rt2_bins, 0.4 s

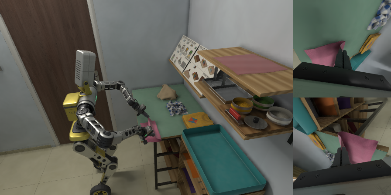R 529 -229 847, 64 34 -69, -73 0 -68, 2. L 528 15 846, 65 -27 -71, 73 0 68, 1. Base. Camera 359 -1208 1826, 12 84 -53, 99 -17 -5

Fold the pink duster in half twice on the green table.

0 110 127 117 127 116 128 252 110 127 117 127 116 128 252 128 128 128
